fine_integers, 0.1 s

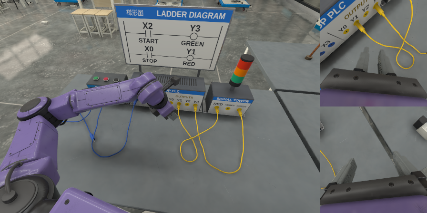R 410 -422 954, 49 -8 -86, -17 -98 0, 94. L 484 103 895, 37 -31 -88, -65 -76 0, 26. Base. Head 20 48. Camera 124 26 1352, 63 22 -75, 33 -94 0
41000,-42153,95400,29818,-2626,8029,9400,48395,10317,89519,27122,-10012,6955,2591,0,0,0,3408,8446

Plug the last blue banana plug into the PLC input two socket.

40984,-42153,95392,29808,-2631,8026,9400,45713,15303,89404,25322,-12974,6502,2591,4,0,-1,3405,8442
